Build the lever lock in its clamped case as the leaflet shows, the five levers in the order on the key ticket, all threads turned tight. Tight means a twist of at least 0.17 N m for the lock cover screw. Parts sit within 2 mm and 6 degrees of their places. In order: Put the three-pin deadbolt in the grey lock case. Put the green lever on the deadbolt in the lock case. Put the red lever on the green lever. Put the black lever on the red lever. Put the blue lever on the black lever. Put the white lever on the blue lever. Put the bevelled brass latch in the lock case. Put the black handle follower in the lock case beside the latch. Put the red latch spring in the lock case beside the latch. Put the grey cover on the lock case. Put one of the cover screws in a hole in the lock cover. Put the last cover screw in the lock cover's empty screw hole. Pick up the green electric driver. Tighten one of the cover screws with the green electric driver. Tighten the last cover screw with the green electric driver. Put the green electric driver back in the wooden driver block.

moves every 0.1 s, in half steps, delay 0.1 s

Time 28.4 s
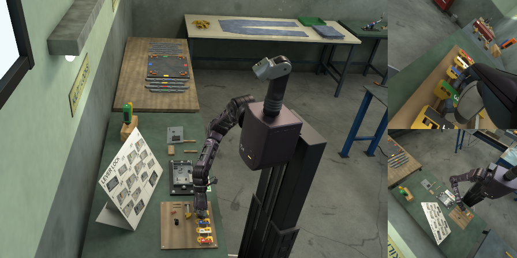C536 R532817523500600500508500400013t514521590i514556591m505536560r492534553l482533548e550741598

Rm500500497r500500498l500500498
Rr500500498l500500498
R500490500m500500497r500500498l500500498
R499472501
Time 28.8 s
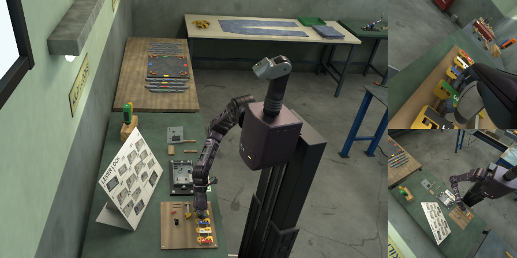C536 R532817523500600500508500400013t514521591i515556591m505536557r492534551l482533546e550740598

R490454520t500504498m500500498r500501498l500501499
R476446551
R462450584501498499500
R450462603
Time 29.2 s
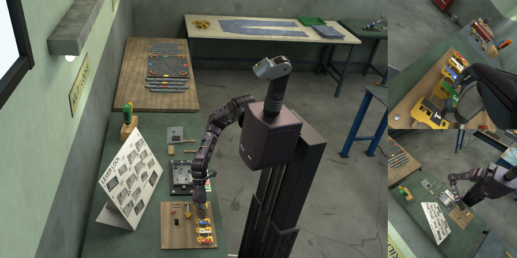C536 R529808529500600500508500400012t514522591i515556592m505536555r492534549l482534545e549735604

R447476613500496497500m500501499r500501499l500501499
R444488616500496497500
R445498615501496499500
R445506612500496500500
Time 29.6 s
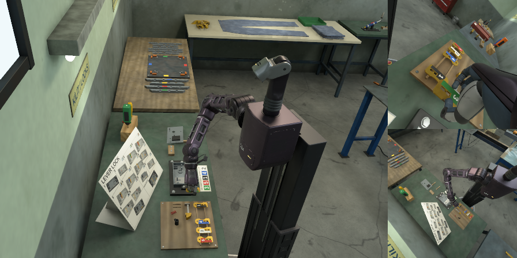C536 R519804551501600500511500401013t514522591i515556592m505537554r492535549l482535544e540718614

R452512605500496500500
R457516593
R467516573500498500500
R474514552500498500500
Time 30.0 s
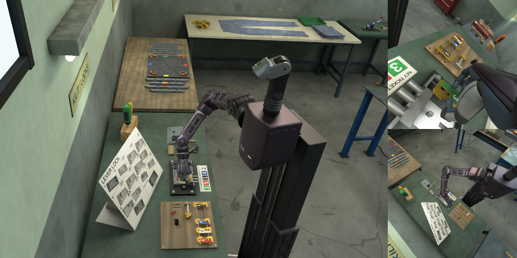C536 R510807570501600500512500401013t514522591i515556592m505537554r492535548l482535544e540713617

R485508532t499502499i500497499m500500501
R494504513t499501499m500500502r500500501l500499501
R499500501
Rr500500502l501499502
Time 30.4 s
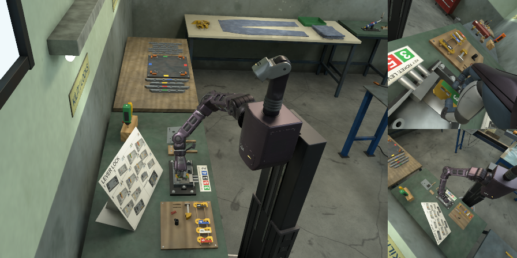C536 R508808576501600500513500401013t514522591i514556592m505537555r492535549l482534544e541715616

Rm500499501
hold
R500502497499500499500
R500506497496500499500
R500506497
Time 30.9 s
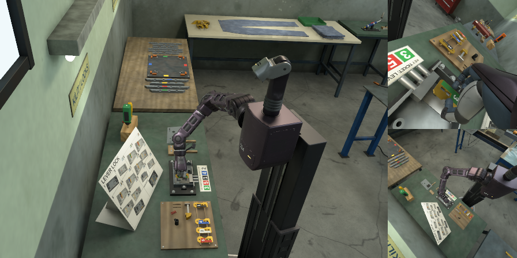C536 R508808576502600500513500401012t514522591i514556592m505537557r492535551l482534546e541715616

R501506499
R501504499
R501504499
R500504497
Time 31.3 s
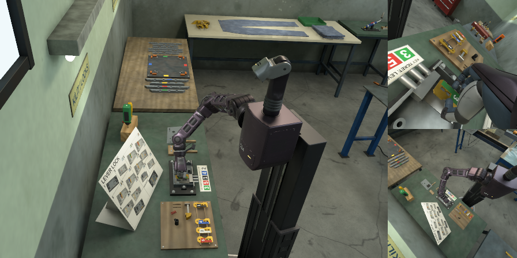C536 R508810576502600498513498401012t514522591i514556592m505537557r492535551l482534546e541717615

hold
R500502497
hold
hold
hold
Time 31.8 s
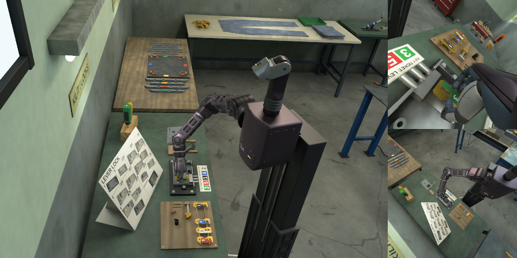C536 R508810576502600498513498401012t514522591i514556592m505537557r492535551l482534546e541718615

R501502499500500497500
R500508497
R500512497500500497500
R501512499
R501510499
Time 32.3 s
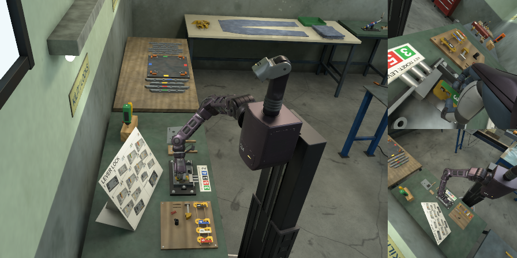C536 R508812576504600498513497401012t514522591i514556592m505537557r492535551l482534546e541719614

R500510500
R500512497
R500512497
hold
